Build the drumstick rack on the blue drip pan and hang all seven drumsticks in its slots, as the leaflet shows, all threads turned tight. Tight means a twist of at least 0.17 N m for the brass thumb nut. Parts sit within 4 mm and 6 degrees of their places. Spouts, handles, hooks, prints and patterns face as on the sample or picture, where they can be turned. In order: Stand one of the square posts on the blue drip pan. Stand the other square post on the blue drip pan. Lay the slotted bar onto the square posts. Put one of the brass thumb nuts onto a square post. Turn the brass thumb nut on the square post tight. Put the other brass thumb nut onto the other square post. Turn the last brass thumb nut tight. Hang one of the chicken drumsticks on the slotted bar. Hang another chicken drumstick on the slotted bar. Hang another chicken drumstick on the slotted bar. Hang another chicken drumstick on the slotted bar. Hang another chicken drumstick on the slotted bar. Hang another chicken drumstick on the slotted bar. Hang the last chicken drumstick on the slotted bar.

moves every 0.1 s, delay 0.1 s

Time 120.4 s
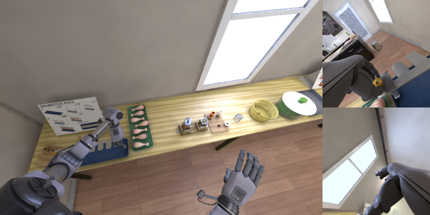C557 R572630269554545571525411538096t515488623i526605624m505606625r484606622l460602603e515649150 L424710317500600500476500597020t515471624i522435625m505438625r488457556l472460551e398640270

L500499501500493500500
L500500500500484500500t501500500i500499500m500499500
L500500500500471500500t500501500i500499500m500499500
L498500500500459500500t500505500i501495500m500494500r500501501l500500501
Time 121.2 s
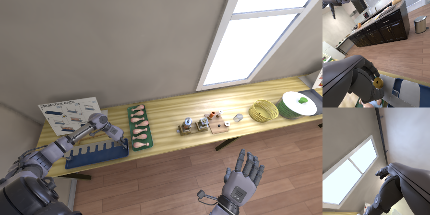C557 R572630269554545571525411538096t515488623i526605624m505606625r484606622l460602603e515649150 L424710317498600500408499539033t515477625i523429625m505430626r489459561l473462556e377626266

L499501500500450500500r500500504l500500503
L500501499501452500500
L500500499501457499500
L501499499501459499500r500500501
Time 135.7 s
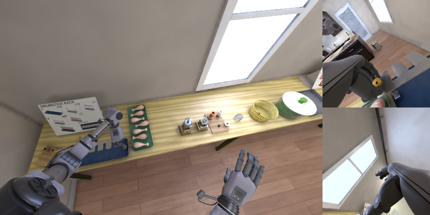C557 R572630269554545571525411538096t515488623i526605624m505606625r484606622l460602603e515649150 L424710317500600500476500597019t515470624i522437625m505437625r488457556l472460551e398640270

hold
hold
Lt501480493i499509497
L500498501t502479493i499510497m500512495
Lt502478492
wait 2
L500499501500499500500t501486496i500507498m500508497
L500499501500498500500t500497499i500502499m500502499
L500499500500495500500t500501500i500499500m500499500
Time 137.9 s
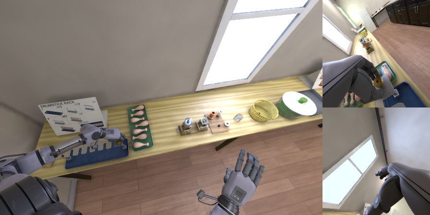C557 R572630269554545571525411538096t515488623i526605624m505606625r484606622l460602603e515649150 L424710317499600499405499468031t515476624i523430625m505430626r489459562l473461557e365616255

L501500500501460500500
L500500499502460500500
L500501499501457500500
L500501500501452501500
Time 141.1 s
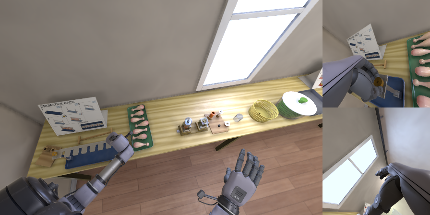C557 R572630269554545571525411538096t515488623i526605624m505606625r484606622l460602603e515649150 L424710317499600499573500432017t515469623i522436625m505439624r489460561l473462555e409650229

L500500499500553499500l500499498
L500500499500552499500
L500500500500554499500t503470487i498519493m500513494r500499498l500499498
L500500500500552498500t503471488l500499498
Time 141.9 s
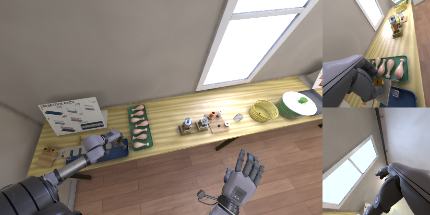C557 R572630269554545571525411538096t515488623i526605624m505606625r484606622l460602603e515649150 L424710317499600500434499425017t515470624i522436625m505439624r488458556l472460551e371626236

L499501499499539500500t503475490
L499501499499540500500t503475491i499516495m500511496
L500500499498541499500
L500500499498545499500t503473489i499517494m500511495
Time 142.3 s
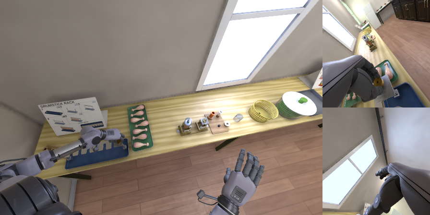C557 R572630269554545571525411538096t515488623i526605624m505606625r484606622l460602603e515649150 L424711317499600501403499475018t515470624i522436625m505439624r488457556l472459551e365617254

L500500499499549499500
L501499499499540499500t503474490i499516494m500511495
L500499500498526500500
L500499500498520500500t503476491i499515495m500509496
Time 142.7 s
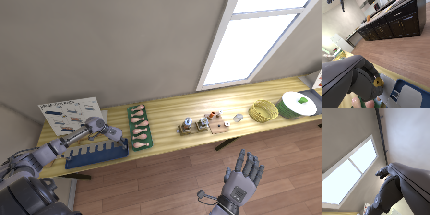C557 R572630269554545571525411538096t515488623i526605624m505606625r484606622l460602603e515649150 L424711317500600500406500535017t515470624i522436625m505439624r488457556l472459551e372622264

L500499500499518500500t503482494i499512496m500507497r500499500
L500500500500517500500
L500500500500519500500
L499500500500531501500t502481494i499513496
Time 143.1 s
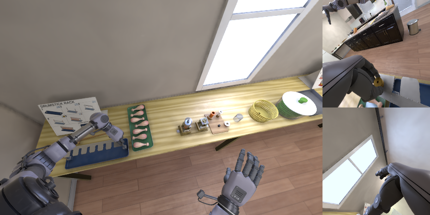C557 R572630269554545571525411538096t515488623i526605624m505606625r484606622l460602603e515649150 L424711317500600500420500560018t516470624i522435625m505439624r488457555l472459551e379628266

L499500500500543501500t502479493i499514495m500508497
L499499500499542500500t502478493i499515495
L499499500499534500500t502474490i499517494m500510495
L499499500499520501500t503475491i499516495m500510496
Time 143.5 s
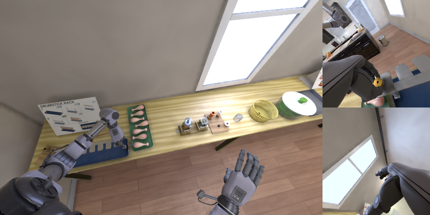C557 R572630269554545571525411538096t515488623i526605624m505606625r484606622l460602603e514649150 L424710317501600500465501594018t515470624i522436625m505439625r488457555l472459551e393637269

L499499500500508501500t503478492i499514495m500509496
L499499500
Lt503477492i499515495
Lt503480494i499513496m500508497
L499500500500498501500t501492498i500505499m500503499
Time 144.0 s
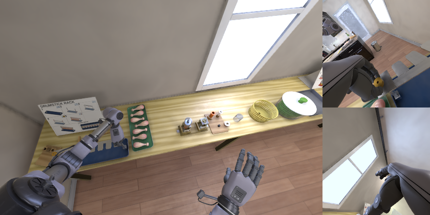C557 R572630269554545571525411538096t515488623i526605624m505606625r484606622l460602603e515649150 L424710317500600499477500597018t515470624i522436625m505439624r488457555l472459551e398640270

L499500500500497501500t500501500i500499500m500499500
L499500500500495500500
L499500500500491500500i500499500m500499500
L499500499500479500500t501500500i500499500m500499500
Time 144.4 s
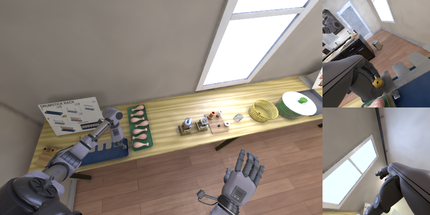C557 R572630269554545571525411538096t515488623i526605624m505606625r484606622l460602603e515649150 L424711317499600499472500596022t514473624i522434625m505437625r488457555l472459551e398640270

L500500499500466500500t501502500i500497500m500498500
L499500500500457500500t501504500i500496500m500496500
L500500500500449500500t500504499m500496499
L500500499500445499500t500502500i500499500r500501501l500500501
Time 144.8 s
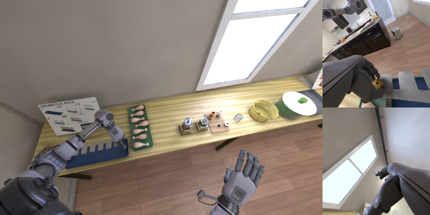C557 R572630269554545571525411538096t515488623i526605624m505606625r484606622l460602603e515649150 L424711317498600499427499568028t515475624i522431625m505434625r488457555l472459551e386633268

L500500500501447499500m500497500r500502505l500501504
L501500500501448500500t500499501r500501505l501503505
L501500499501449500500m500499501r500501505l501502506
L501500499501453499500r500501505l500501505
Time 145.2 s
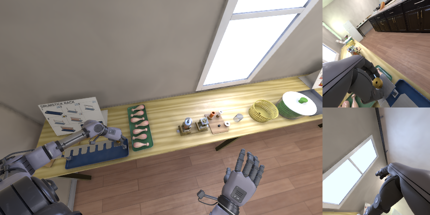C557 R572630269554545571525411538096t515488623i526605624m505606625r484606622l460602603e515649150 L424711317497600499400497497031t515477624i522431625m505431625r488458560l473462555e369619261

L501499500501456499500r500501505l500500503
L501499500501459499500i500499500r500501504l500500502
L502499500502459499500
L502499499502459499500
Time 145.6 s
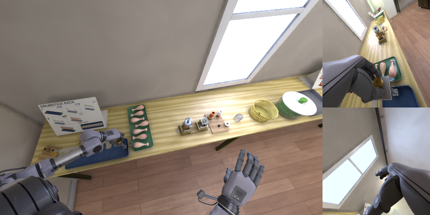C557 R572630269554545571525411538096t515488623i526605624m505606625r484606622l460602603e515649150 L424711317498600498422498437031t515476625i523430625m505430625r489459566l473462559e366620247

L502500499501456500500
L501500500501452500500
L501500500501447500500
L501500500501446500500
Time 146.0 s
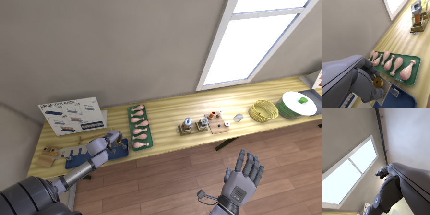C557 R572630269554545571525411538096t515488623i526605624m505606625r484606622l460602603e515649150 L424711317499600498480498402031t515476625i523430625m505430625r489460566l473462559e377632230

L501500501501445501500
L501500500501445501500
L502500500501445501500
L501500500501446501500
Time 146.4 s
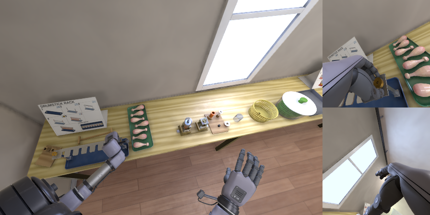C557 R572630269554545571525411538096t515488623i526605624m505606625r484606622l460602603e514649150 L424711317500600499557499418031t515476625i523430625m505430625r489460566l473462559e398645225

L501500501500446501500
L501500500500445501500
L501499500500451501500
L501500500499459501500
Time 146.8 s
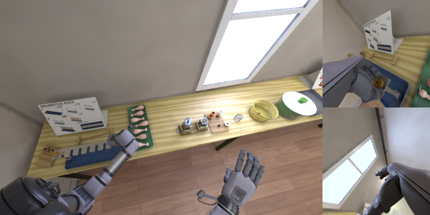C557 R572630269554545571525411538096t515488623i526605624m505606625r484606622l460602603e515649150 L424711317500600500599500484031t515476625i523430625m505430625r489460566l473462559e416652236

L500500500499471500500
L500499501500486500500
L500500500
hold
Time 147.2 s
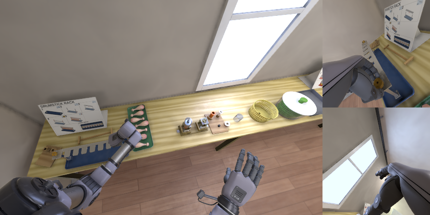C557 R572630269554545571525411538096t515488623i526605624m505606625r484606622l460602603e515649150 L424710317499600500598501518031t515476625i523430625m505430625r489460566l473462559e420653246

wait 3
L500501500
L500502500500499500500
hold
hold
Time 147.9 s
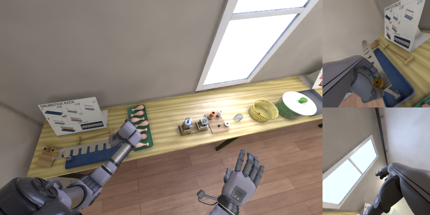C557 R572630269554545571525411538096t515488623i526605624m505606625r484606622l460602603e515649150 L424711317500600500598501518031t515476625i523430625m505430625r489460566l473462559e421653246

Lt500498500i500502500m500501500
L500499500500501500500t500494500i499505500m500505500
L500498500500502500500
L499499500500503499500t500494500i499506500m500505500
L499500500500503500500t500499500i500501500m500501500
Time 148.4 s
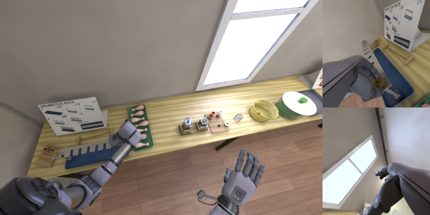C557 R572630269554545571525411538096t515488623i526605624m505606625r484606622l460602603e515649150 L424711317500600499598501517023t515472625i522433626m505434625r489460566l473462559e421653246

L499500500500507500500t501487496i499507498m500505498r500500499l500500499
L500500500500512500500t503473490i499512496m500510495r500500497l500500497
L500500500500523500500t504466485i499517494m500514493
L499500500501534500500t504467485i499517494r500500497
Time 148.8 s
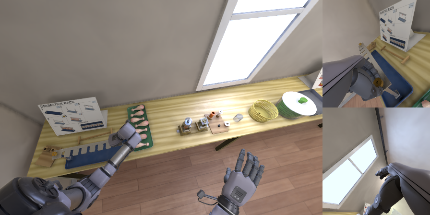C557 R572630269554545571525411538096t515488623i526605624m505606625r484606622l460602603e515649150 L424711317500600499600500506019t515470624i522435625m505437624r489460565l473462558e420653243

L499500500501543499500t504466485i498520493m500515494r500500497l500500498
L499500500500550500500l500500498
L499500500500552500500t504468486m500514494r500500497l500500498
L500500499501553499500t504470488i499517494m500512495r500499497l500499498
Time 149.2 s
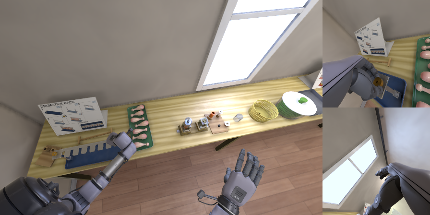C557 R572630269554545571525411538096t515488623i526605624m505606625r484606622l460602603e515649150 L424711317500600499585500447017t514469624i522435625m505438624r489460561l473462555e411651231

L500500499501553499500t504474490i499515495m500510496l500499498
L500499500500552499500t504476491i499513495m500509496r500499497l500499498
L500499500500540499500t503478492i499513496m500508497r500499498l500499498
L500499500501527499500t503479493m500507497r500499498l500499498
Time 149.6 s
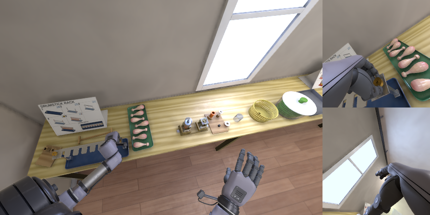C557 R572630269554545571525411538096t515488623i526605624m505606625r484606622l460602603e515649150 L424711317499600499523499403018t515469624i522435625m505438624r488459558l473461553e391641224

L501499500500519499500m500508497r500499499
L500499501500517499500t502484495i499511497m500506498r500499499l500499499
L500500501500517499500i499510497m500505498
L500500500500519500500
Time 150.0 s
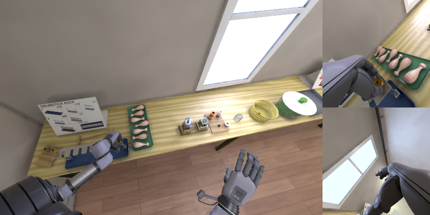C557 R572630269554545571525411538096t515488623i526605624m505606625r484606622l460602603e515649150 L424711317500600500489500401018t515470624i522435625m505438625r488457556l472460551e382635227

L500500500500528500500t502482494i499511497m500506498
L500500500500539499500t502481494
L499499500500542499500t502480493i499512496m500507497
L500500500499541500500t502477492i499514496m500508497
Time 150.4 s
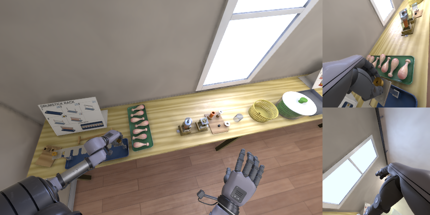C557 R572630269554545571525411538096t515488623i526605624m505606625r484606622l460602603e515649150 L424711317500600500449500414019t515470624i522435625m505438625r488457555l472459551e372628234

L500500500499540500500t503473490i499516495m500510496
L499500499499540500500t503471488i499517494m500511495
L499500499499541500500
L500500499499542500500t504473489
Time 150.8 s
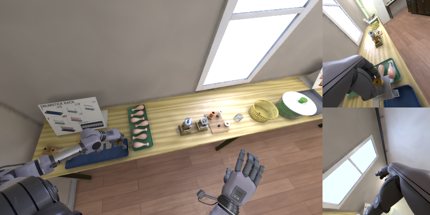C557 R572630269554545571525411538096t515488623i526605624m505606625r484606622l460602603e515649150 L424711317499600501408500460018t515469624i522435625m505438624r488457555l472459551e365617252

L501499499499548500500
L501499499499551500500
L500499500499554500500
L500499500498553500500t503474490i499516495m500510496
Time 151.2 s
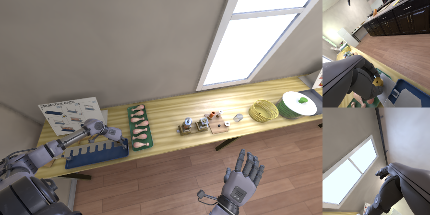C557 R572630269554545571525411538096t515488623i526605624m505606625r484606622l460602603e515649150 L424711317500600501404499528018t515469624i522435625m505438624r488457555l472459551e372622263

L500499500498553501500
L500499500499549501500t503475491i499515495m500509497
L500499500499541501500t503476491
L500499500499530501500t503477492
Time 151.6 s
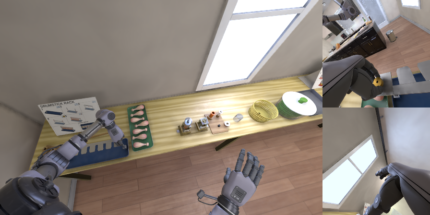C557 R572630269554545571525411538096t515488623i526605624m505606625r484606622l460602603e514649150 L424711317501600501451500587018t514469624i522435626m505438625r488457555l472459551e390636269

L499499499499515502500t503478492i499514495m500509496
Lt503480493i499513496m500508497
Lt503484495i499510497m500505498
L499499500t503482494i499512496m500506497
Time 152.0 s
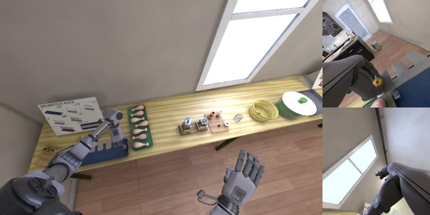C557 R572630269554545571525411538096t515488623i526605624m505606625r484606622l460602603e515649150 L424711317501600500477501597018t514469624i522435625m505438625r488457555l472459551e398640270

Lt502489497i499507498m500504498
L499499500500499500500t500498500i500501500m500501500
L499499500500497500500t500501500i500499500m500500501
L499499500500494501500m500499500
L499500500500487500500i500499500
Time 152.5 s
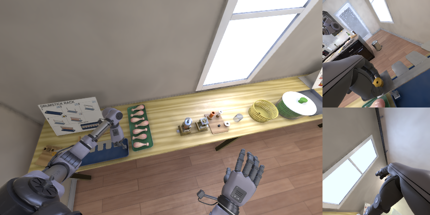C557 R572630269554545571525411538096t515488623i526605624m505606625r484606622l460602603e515649150 L424711317500600500475500597021t514471625i522434626m505437625r488457555l472459551e397640270

L499500500500475500500t500500499i500499500m500499500
L499500500500462500500t500503500i500496500m500496500
L500500499500453500500t501506500i500495500m500494500r500502504l500502503
L500500499500449500500i500497500m500494499r500501505l500501504
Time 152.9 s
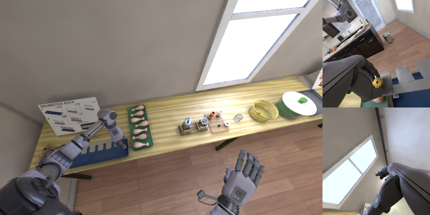C557 R572630269554545571525411538096t515488623i526605624m505606625r484606622l460602603e515649150 L424711317499600500442500581025t514473624i522432626m505434626r488457555l472459551e388634269

L500500500500447499500t501502500i500500499m500497500r500500506l500501504
L500500500501446499500i500501500m500500501r500501506l500501505
L500500500501448500500m500501500
L500501499500450500500m500501500r500502504l500501504
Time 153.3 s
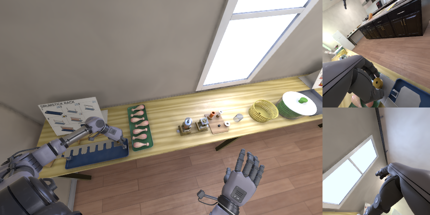C557 R572630269554545571525411538096t515488623i526605624m505606625r484606622l460602603e515649150 L424711317499600500402499517033t515477624i523430625m505429625r488458562l473461555e370621263

L501500499501455499500
L501500500502460499500
L501500500501460499500
L501500499501460499500
